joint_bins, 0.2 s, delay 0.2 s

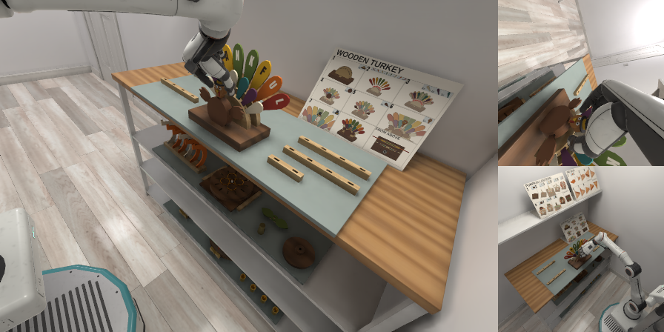R joints 8 23 68 19 90 -156, 742 64 1032, 58 8 -81, -21 98 -6, 41, tips 22 24 176, 21 109 178, 8 62 105, -14 58 91, -30 56 83. Torso joints 326. Base. Camera 376 -487 1297, 54 54 -65, 78 -62 12

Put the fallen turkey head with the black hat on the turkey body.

128 125 128 127 130 129 76 128 128 128 128 128 128 128 128 128 128 128 128 128 128 128 128 128 128 128
